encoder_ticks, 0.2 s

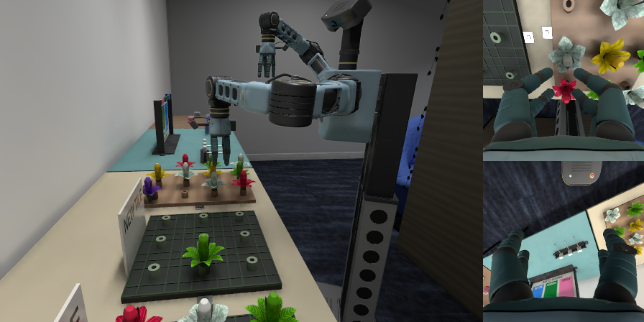R joints 140 48 -101 100 129 -110 -34, 382 -201 392, 0 0 -100, 0 100 0, 112, tips 19 -66 131, 19 66 131, -19 66 131, -19 -66 131. L joints 87 73 -84 117 -89 94 -21, 415 300 131, -1 1 -100, 42 -91 -1, 29, tips 19 22 131, 19 -23 131, -19 -22 131, -19 22 131. Torso joints 769. Base. Camera 115 1070 388, 27 -91 -30, -96 -29 2
3647,2589,901,3184,3513,794,1662,112,19,-66,131,19,66,131,-19,66,131,-19,-66,131,3043,2877,1089,3383,1033,3118,1813,29,19,22,131,19,-23,131,-19,-22,131,-19,22,131,769,0,0,2048

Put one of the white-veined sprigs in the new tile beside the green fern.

3648,2589,902,3183,3514,793,1662,112,19,-66,131,19,66,131,-19,66,131,-19,-66,131,3036,2862,1077,3382,1023,3098,1827,28,19,22,131,19,-22,132,-19,-22,131,-19,22,131,768,0,0,2048
